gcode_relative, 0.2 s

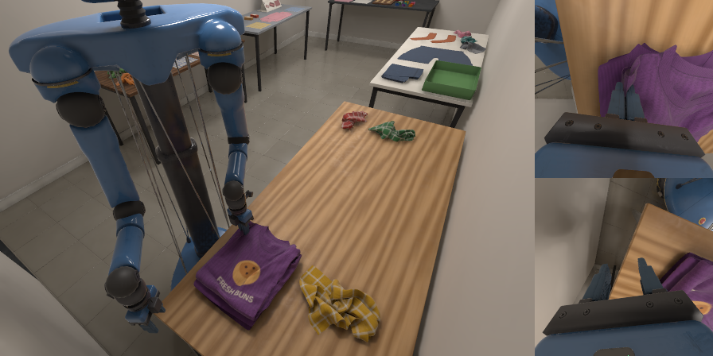R 514 -224 924, 8 5 -99, -88 48 -5, 49. L 280 152 862, 11 6 -99, 88 46 13, 7. Base. Camera 952 -16 1798, -67 28 -68, 42 91 -4

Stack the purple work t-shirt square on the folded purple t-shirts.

T2 G91 G1 X-3.4 Y-0.8 Z1.6 A0.8 B-1.3 C0.2 S4.1
